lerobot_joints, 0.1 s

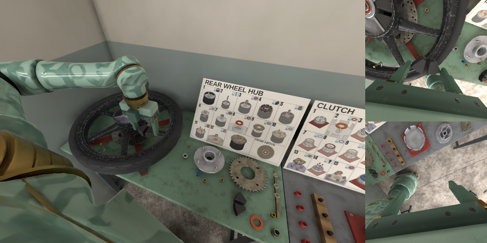R joints 27 133 -19 112 159 -97 33, 313 -476 381, 1 1 -100, 0 -100 -1, 110. L joints 109 85 -104 133 -123 105 30, 334 351 194, 0 -1 -100, 26 -97 1, 74. Torso joints 331. Base. Head 35 45. Camera 135 47 570, 58 41 -71, 57 -82 0
{"right_j1.pos": 26.5, "right_j2.pos": 133.1, "right_j3.pos": -18.5, "right_j4.pos": 111.9, "right_j5.pos": 159.4, "right_j6.pos": -96.6, "right_j7.pos": 33.4, "right_grip.pos": 100, "left_j1.pos": 109.1, "left_j2.pos": 84.8, "left_j3.pos": -104.2, "left_j4.pos": 133.3, "left_j5.pos": -123.5, "left_j6.pos": 105.4, "left_j7.pos": 30.2, "left_grip.pos": 67, "t1.pos": 331.4, "forward.pos": 0.0, "left.pos": 0.0, "turn_left.pos": 0.0, "pan.pos": 34.9, "tilt.pos": 45.0}

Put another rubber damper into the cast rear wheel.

{"right_j1.pos": 26.4, "right_j2.pos": 133.1, "right_j3.pos": -18.5, "right_j4.pos": 111.9, "right_j5.pos": 159.4, "right_j6.pos": -96.6, "right_j7.pos": 33.5, "right_grip.pos": 100, "left_j1.pos": 110.6, "left_j2.pos": 91.7, "left_j3.pos": -101.5, "left_j4.pos": 126.2, "left_j5.pos": -125.5, "left_j6.pos": 112.1, "left_j7.pos": 12.6, "left_grip.pos": 63, "t1.pos": 331.4, "forward.pos": 0.0, "left.pos": -0.1, "turn_left.pos": 0.0, "pan.pos": 34.8, "tilt.pos": 45.0}
